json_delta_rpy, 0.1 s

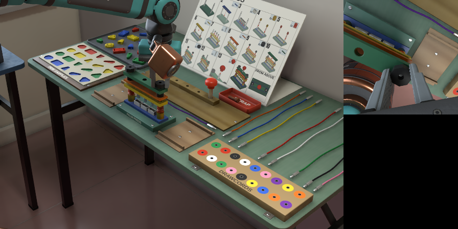R 679 -30 132, 0 0 -100, 69 -73 0, 28. Base. Camera -113 -1031 811, 55 65 -52, 77 -64 1

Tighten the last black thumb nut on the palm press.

{"arm": {"position": {"x": 0.4, "y": 0.0, "z": -0.1}, "rotation": {"roll": 0.0, "pitch": 0.0, "yaw": -3.1}, "grip": 0.13}}
